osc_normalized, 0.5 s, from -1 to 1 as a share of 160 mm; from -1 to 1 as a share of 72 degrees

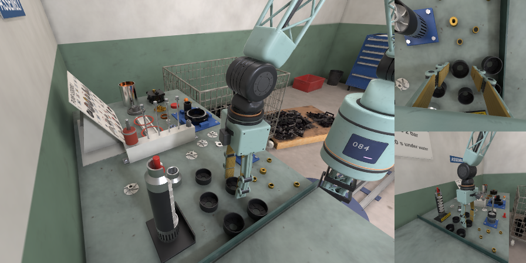R 717 -335 37, 0 0 -100, 57 82 0, 74. Base. Camera 1116 -163 508, -64 -53 -55, -63 78 -1

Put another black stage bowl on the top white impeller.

[-0.002, -0.006, 0.035, 0.000, 0.000, 0.000, 0.41, 0.000, 0.000, 0.000]
